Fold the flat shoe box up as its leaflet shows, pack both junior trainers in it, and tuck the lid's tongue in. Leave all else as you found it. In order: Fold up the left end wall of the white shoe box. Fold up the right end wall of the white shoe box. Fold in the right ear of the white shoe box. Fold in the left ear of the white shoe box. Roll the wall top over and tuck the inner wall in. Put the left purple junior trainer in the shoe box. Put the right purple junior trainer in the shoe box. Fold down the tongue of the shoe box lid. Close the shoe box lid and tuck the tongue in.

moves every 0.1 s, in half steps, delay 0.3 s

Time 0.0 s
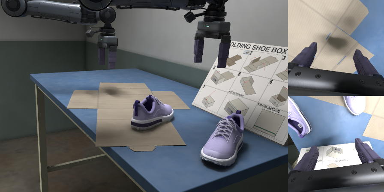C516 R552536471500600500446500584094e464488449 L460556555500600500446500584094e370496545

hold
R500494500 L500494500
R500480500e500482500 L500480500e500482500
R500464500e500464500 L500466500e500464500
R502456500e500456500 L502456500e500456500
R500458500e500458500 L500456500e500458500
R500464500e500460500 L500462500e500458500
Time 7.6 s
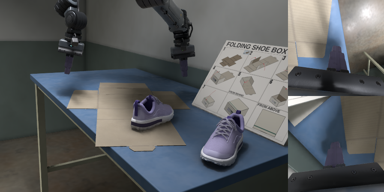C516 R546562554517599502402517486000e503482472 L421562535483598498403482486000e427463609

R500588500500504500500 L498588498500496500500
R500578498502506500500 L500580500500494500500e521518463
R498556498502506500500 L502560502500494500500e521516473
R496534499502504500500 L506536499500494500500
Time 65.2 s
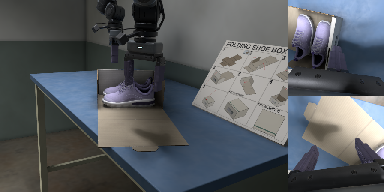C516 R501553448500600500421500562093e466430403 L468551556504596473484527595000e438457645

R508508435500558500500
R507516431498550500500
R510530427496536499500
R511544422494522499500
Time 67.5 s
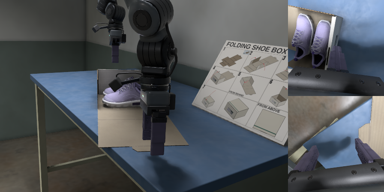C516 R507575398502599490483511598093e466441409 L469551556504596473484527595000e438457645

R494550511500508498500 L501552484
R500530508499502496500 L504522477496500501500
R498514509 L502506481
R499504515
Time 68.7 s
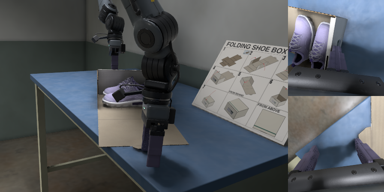C516 R506583401492599489488510599092e469450414 L469562553505594467484533593000e439460641

R494500523526496487500
R488502525521508484500
R487502527511510486500
R490500524502506489500
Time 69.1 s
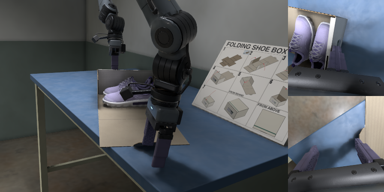C516 R508583403488599504479493597093e476452414 L469562553505594467484533593000e439460641

R494502523488502492500
R496506523478500494500
R496506519479500496500
R496502513485502497500
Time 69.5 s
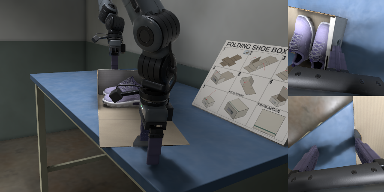C516 R506583409498599510483489598093e470450414 L469562552505594467484534593000e439461641

R499500506
R498498498496500501500
R481492477494498499500
R459488457489500498500
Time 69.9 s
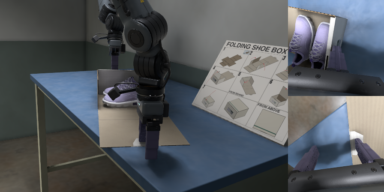C516 R505584412501600497484503599093e464450416 L469562552505594467484534593000e439461641

R438494453489506498500
R434504466491510498500
R458506482493508497500
R487502494
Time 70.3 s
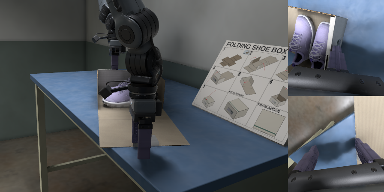C516 R499582406501600491484509598093e461447414 L469562552505594466484534593000e439461641

R502500500500500500500
hold
hold
R503508506500498498500
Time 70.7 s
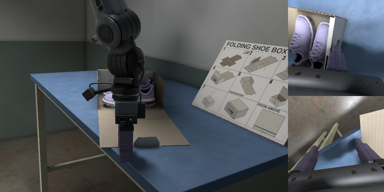C516 R491583403502599488489512599093e456445415 L469562552505594466484534593000e439461641

R506516511501498496500
R503514516
R499504515
R499500515498500502500
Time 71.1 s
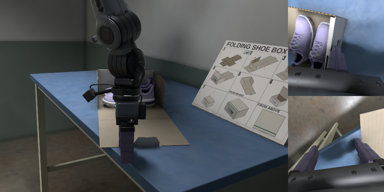C516 R492584404503599488488512599093e457446416 L469562552505594466484534593000e439461641

R498496511499500504500
R500490508498502513500
R499482506498502521500
R503472507501498524500
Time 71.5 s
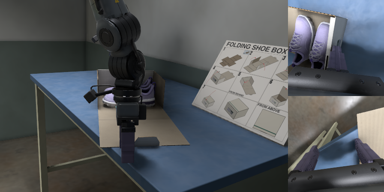C516 R492584406503599488488513598093e456447417 L469562552505594467484534593000e439461641

R504462509503492526500
R505452513511486516500
R504446520521484504500e511450463
R497442525528492497500
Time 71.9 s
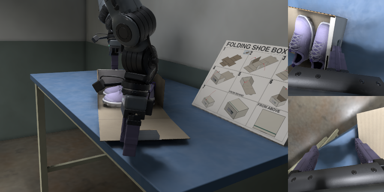C516 R493579406488598486485512598093e460446414 L469562553505594467484533593000e439460641

R490440534533500494500
R487438549538504495500
R485438560538506497500
R483442572538506499500
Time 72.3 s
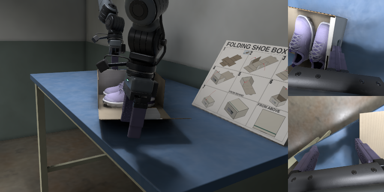C516 R493567410487599501477497597093e462436407 L469562553505594467484533593000e439461641

R481450581538506499500e472478503
R482456585539508501500e462498515
R481462589537508503500e461510522
R483472589527504503500e469514520
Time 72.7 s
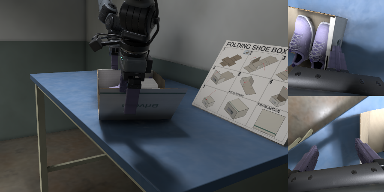C516 R490554424491595529481470593093e459424403 L469562552505594467484534593000e439461641

R484488585517500503500e479514516
R487526572506500501500
R491562559496500499500
R492580544485500497500
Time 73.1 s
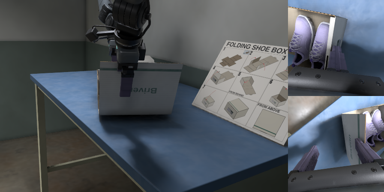C516 R486547443491586550485449585093e451425407 L469562552505594467484534593000e439461641

R495582529477500494500
R497584517470500494500
R498584511468500494500
R499582506466500494500
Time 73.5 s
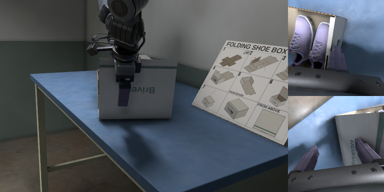C516 R484561454492589545484455588093e448436414 L469562552505594467484534593000e439461641

R499570504466500494500
R499530506
R497490507500500500500
R496464513515502503500
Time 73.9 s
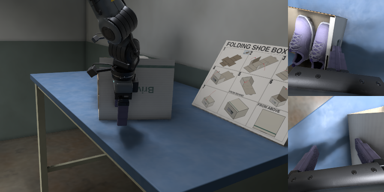C516 R484579457496597522483477596093e446448424 L469562552505594467484534593000e439461641

R493450528523502504500
R492446542527500505500
R490448555527500505500
R488454565525500505500
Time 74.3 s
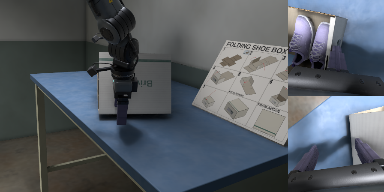C516 R484578459496597522483477596093e444448426 L469562552505594467484534593000e439461641

R486462574523500504500
R486474576521500504500
R487482578519500504500
R486482586517500503500
